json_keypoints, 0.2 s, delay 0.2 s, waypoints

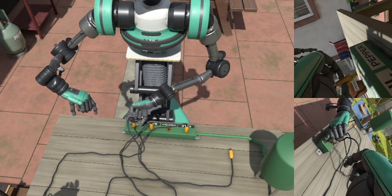R 480 -257 178, 28 7 -96, -11 99 4, 54, tips 15 0 124, 15 94 125, 6 44 74, -10 40 66, -21 39 60. L 469 -59 82, 90 -23 -36, 25 97 -1, 3, tips 19 -34 106, 18 -57 108, 7 -45 63, -10 -43 56, -22 -42 51. Base. Camera 1066 112 1035, -62 -10 -78, -11 99 -4
{"right": {"points": [445.7, -265.7, 292.8, 483.7, -293.8, 176.5, 475.7, -220.1, 179.7], "thumb": [15.2, -0.3, 124.5], "index": [14.7, 93.7, 125.3], "middle": [6.3, 44.0, 74.5], "ring": [-10.0, 40.2, 66.0], "little": [-21.2, 38.8, 59.6]}, "left": {"points": [360.8, -30.6, 126.0, 471.8, -47.8, 82.4, 466.2, -69.6, 82.5], "thumb": [19.4, -33.6, 106.1], "index": [18.4, -57.5, 107.9], "middle": [6.5, -44.7, 62.8], "ring": [-10.1, -43.1, 55.6], "little": [-22.1, -41.6, 50.6]}, "base": [0.0, 0.0, 0.000]}

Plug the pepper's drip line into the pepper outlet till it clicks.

{"right": {"points": [445.4, -266.8, 293.0, 483.5, -295.7, 176.7, 475.7, -221.4, 179.8], "thumb": [15.3, -0.9, 124.6], "index": [14.7, 93.9, 125.3], "middle": [6.3, 44.1, 75.2], "ring": [-10.1, 40.2, 66.3], "little": [-20.9, 39.2, 59.2]}, "left": {"points": [361.2, -30.8, 118.0, 471.6, -49.9, 73.9, 466.5, -69.2, 74.1], "thumb": [19.7, -48.5, 98.8], "index": [22.6, -40.8, 96.2], "middle": [6.5, -44.7, 62.7], "ring": [-10.2, -43.4, 55.5], "little": [-21.8, -41.5, 50.5]}, "base": [0.0, 0.1, 0.001]}
